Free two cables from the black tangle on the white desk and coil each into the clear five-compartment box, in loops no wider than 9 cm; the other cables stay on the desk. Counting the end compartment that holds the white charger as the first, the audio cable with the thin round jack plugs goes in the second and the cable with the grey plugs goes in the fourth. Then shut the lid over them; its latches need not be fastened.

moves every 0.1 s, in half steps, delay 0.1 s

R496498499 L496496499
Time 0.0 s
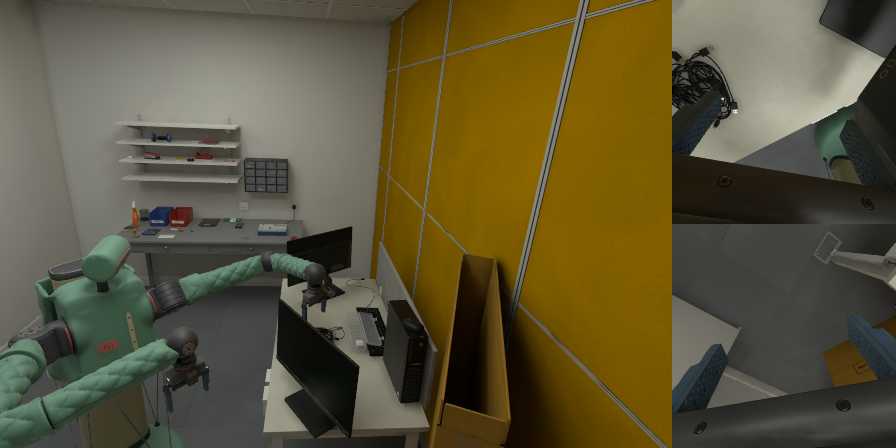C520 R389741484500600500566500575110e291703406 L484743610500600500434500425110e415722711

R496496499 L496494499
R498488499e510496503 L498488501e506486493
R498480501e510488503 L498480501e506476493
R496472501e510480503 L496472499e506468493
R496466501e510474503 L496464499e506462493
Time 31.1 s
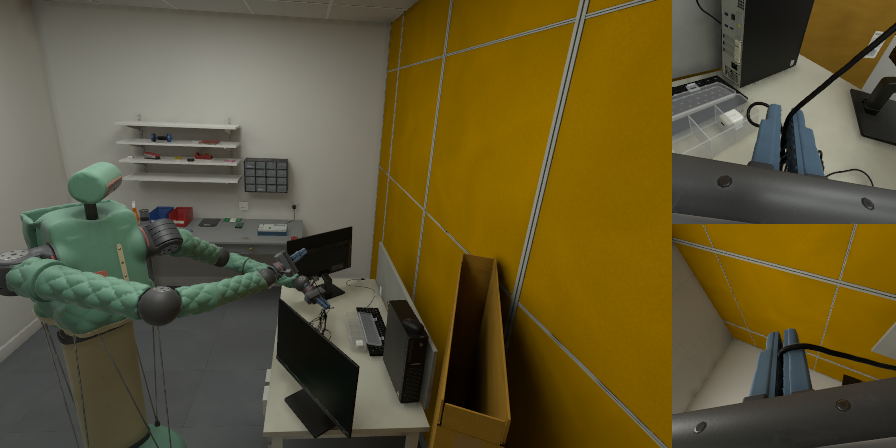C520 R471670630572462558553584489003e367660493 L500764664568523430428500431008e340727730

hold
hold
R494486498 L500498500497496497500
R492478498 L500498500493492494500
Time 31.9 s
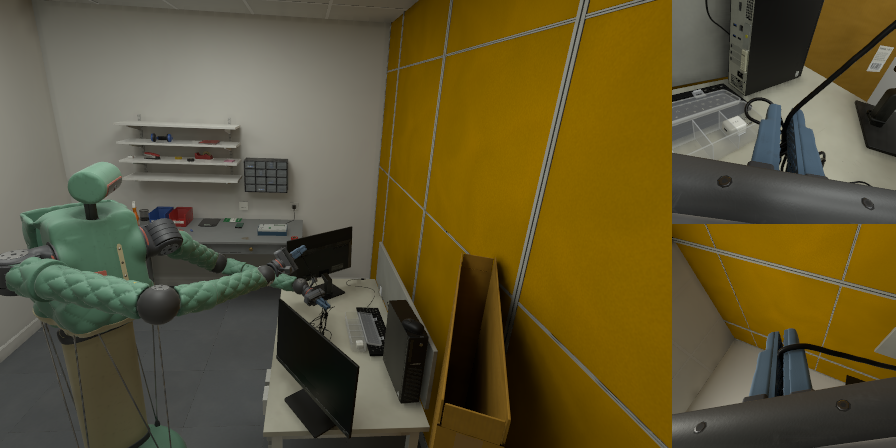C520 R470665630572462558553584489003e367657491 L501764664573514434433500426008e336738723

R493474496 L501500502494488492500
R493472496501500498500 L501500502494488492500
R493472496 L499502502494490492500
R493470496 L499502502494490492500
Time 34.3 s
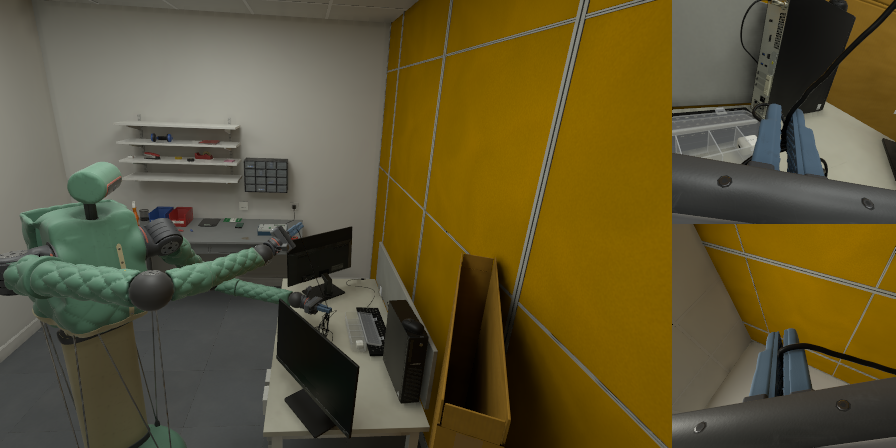C520 R467637627569456557558581493003e365642487 L503769665585495448448500415008e331754709

R492472498 L498500499e514504493
R494472498502500499500 L498502499e514504493
R492474498 L500502500e514504493
R493474496501500498500 L500504500e514504493
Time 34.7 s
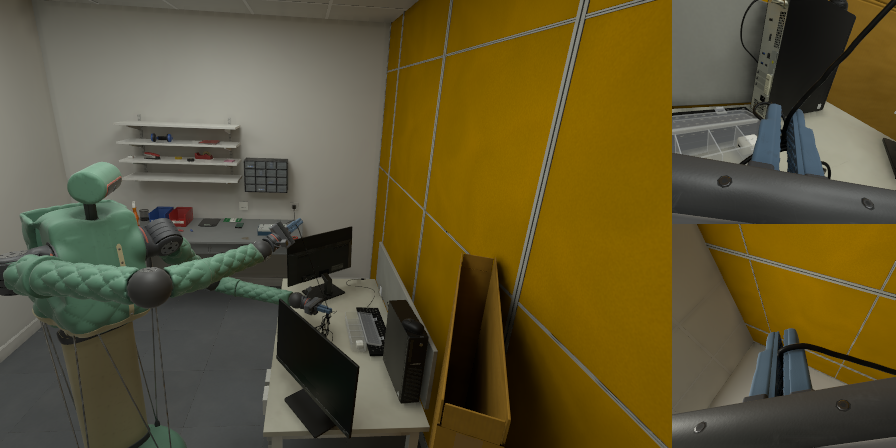C520 R466633627569455556558581493003e365641487 L504769665585495448448500415008e332754709

R493472496 Le514502493
R492474498501500498500 L498500499
hold
R494492498
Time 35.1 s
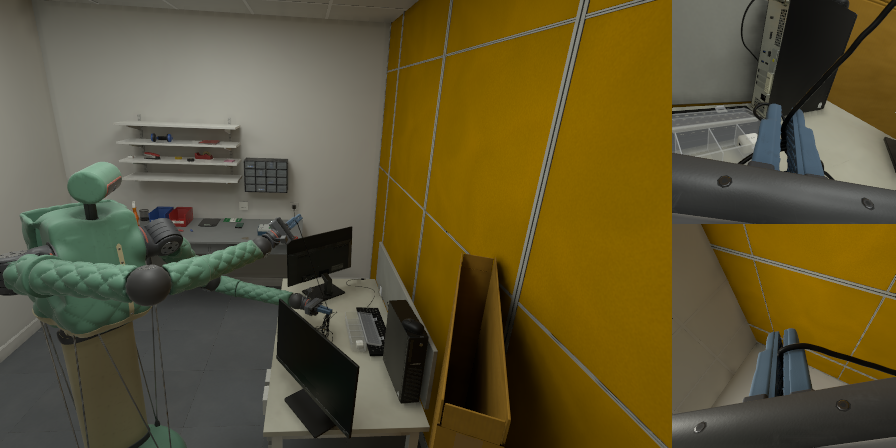C520 R465628627569454556559581494003e365638486 L504771665585495448448500415008e332755708

hold
hold
hold
hold
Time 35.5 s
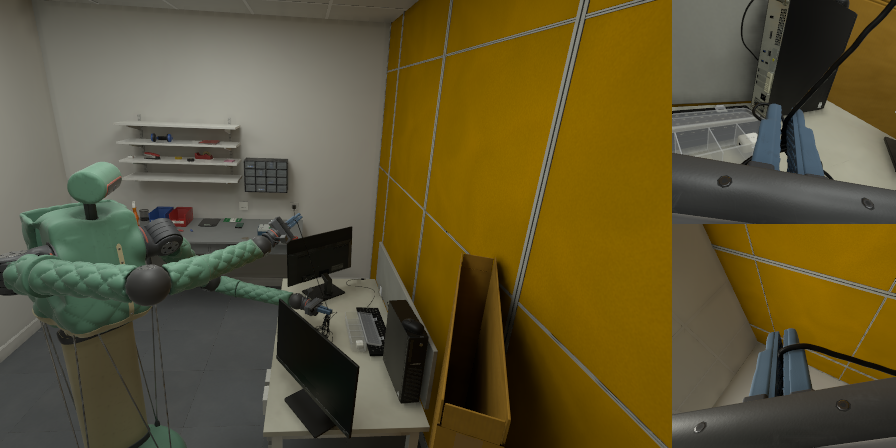C520 R465627627569454556559581494003e365638486 L504771665585495448448500415008e332755709

hold
hold
hold
hold
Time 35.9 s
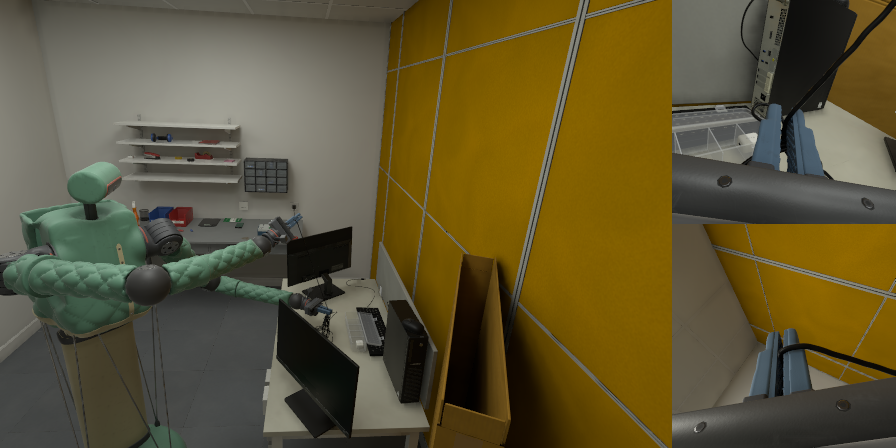C520 R465627627569454556559581494003e365638486 L504771665585495448448500415008e332755709

hold
hold
R494484498501500498500 L498496501499498498500e514502495
R490470497 L499496502499496496500e514502495
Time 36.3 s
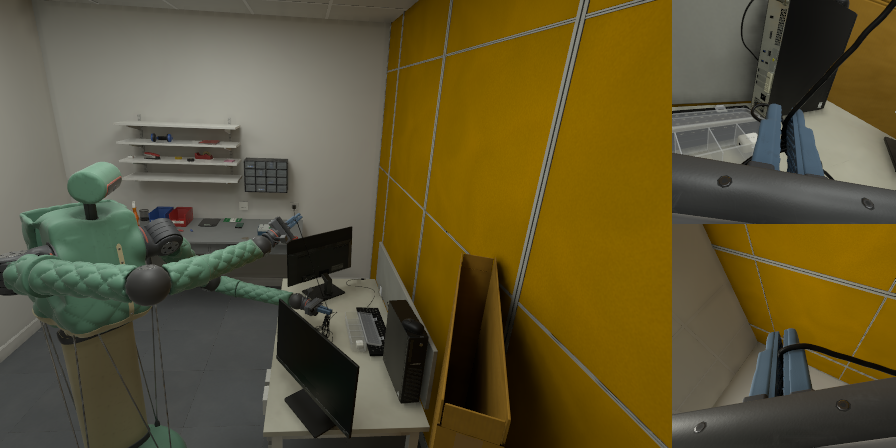C520 R465627627569454556559581494003e365638486 L504771665585495448448500415008e332755709

R490464497501502498500 L499496502499496496500e514502495
R490464497 L498494499499496496500e514504495
R490466497501500498500 L498494499499496498500e514504493
R491466496 L500494500499496498500e514504493
